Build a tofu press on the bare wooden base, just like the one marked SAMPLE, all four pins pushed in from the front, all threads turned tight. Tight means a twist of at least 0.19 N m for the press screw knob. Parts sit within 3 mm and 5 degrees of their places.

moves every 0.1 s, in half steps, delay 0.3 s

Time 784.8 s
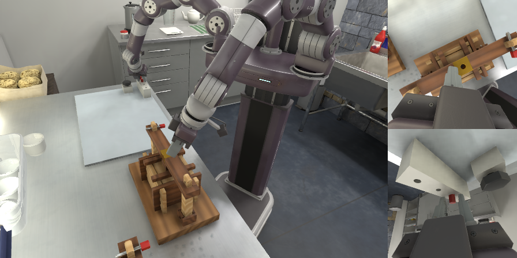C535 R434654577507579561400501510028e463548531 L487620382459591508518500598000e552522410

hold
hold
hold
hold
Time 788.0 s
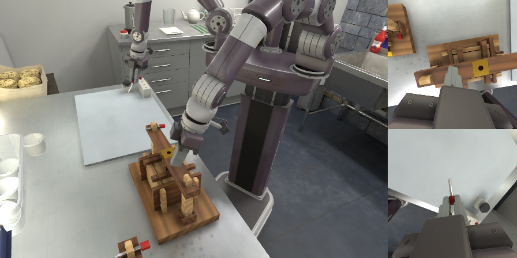C535 R434635522474597504412475540013e467511518 L491621372466594497491500600000e552522408

R505512384476508534500
R510512383471506532500
R514512383465502531500
R520514384462500530500
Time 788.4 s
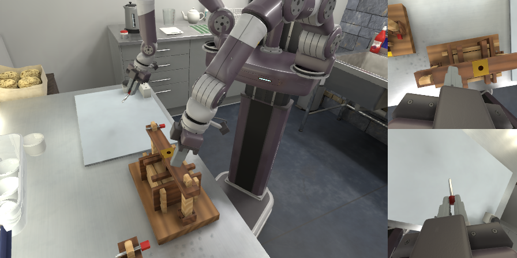C535 R434637497453588495423461551013e466517501 L490621372466594497491500600000e552522408

R528514386462500526500
R538516391466504521500
R550518398472508515500
R563518409479514511500
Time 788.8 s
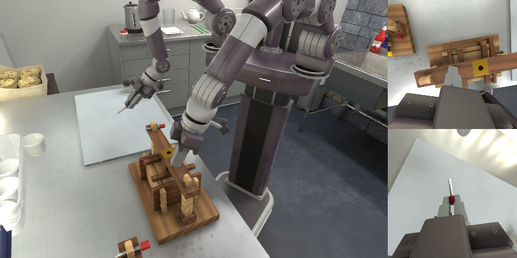C535 R437640473435572476433460562013e467530484 L490621372466594497491500600000e552522408

R574518418484518508500
R583516429487520506500
R592518443490518506500
R598518453492518505500
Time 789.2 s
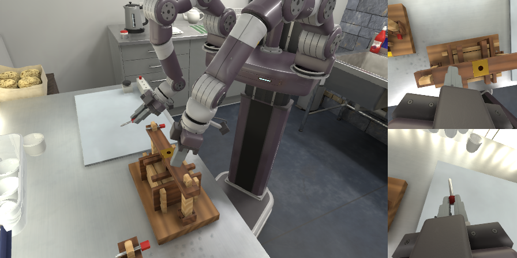C535 R449645453426562473443465575013e482542458 L490621372466594497491500600000e552522408

R601518461490518504500
R604518466489516505500e647534437 Le499504498
R604518470490512506500
R602520471491510508500
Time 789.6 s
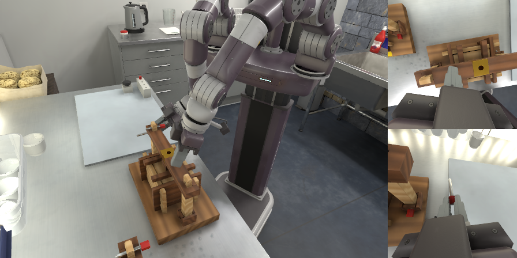C535 R469648443420556479456469585013e513549440 L491621372466594497491500600000e552522408

R601522470490510506500
R599524466489508505500
R598524460489508502500
R594524451491506501500
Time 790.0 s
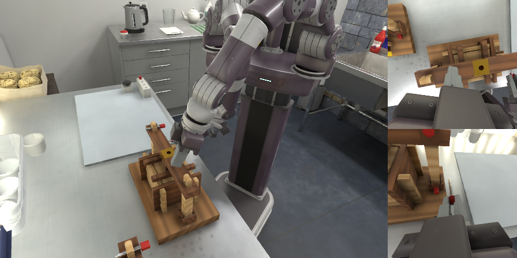C535 R492653436415550482466474590013e543556435 L491621372466594497491500600000e552522408

R587522439491502501500
R577516426490500499500
R569510414491498496500
R560504408491494494500
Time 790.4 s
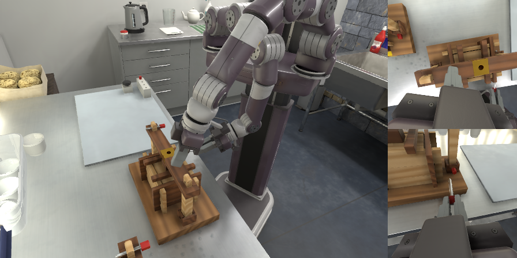C535 R512658426413546482471480594013e561562439 L491621372466594497491500600000e552522408

R550500403492490491500
R541494396494488490500
R528492390493488488500
R510492388493488488500
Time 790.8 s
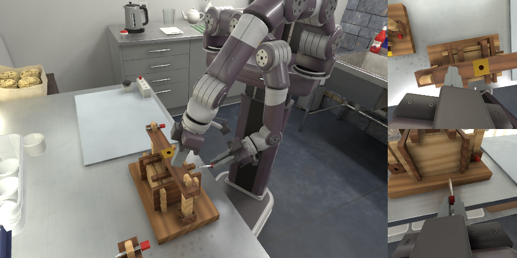C535 R526660407416549477467488594013e565567440 L491621372466594497491500600000e552522408

R489494391494490487500
R466496401496492486500
R454496418497494488500
R456496440496496490500
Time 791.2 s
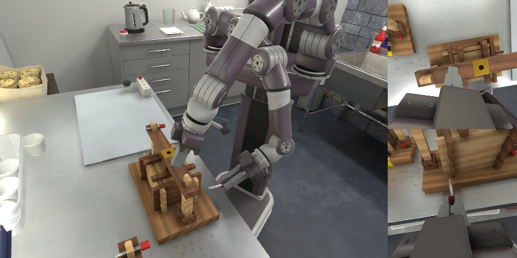C535 R530660384422555470461495592013e560571437 L491621372466594497491500600000e552522408

R467494462499496494500
R479494482
hold
hold
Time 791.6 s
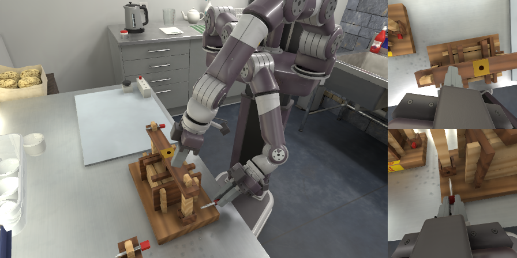C535 R523661370428561467458499591013e551574434 L491621372466594497491500600000e552522408

hold
hold
hold
R498496504
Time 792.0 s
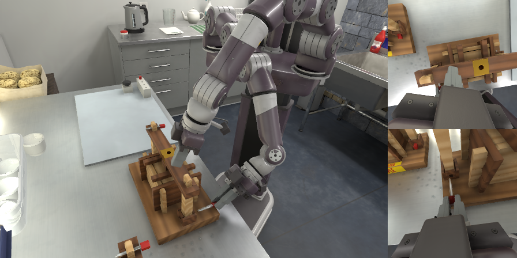C535 R522660369428561466457499590013e551574434 L491621372466594497491500600000e552522408

R496496505 L499498506
hold
hold
R499498506
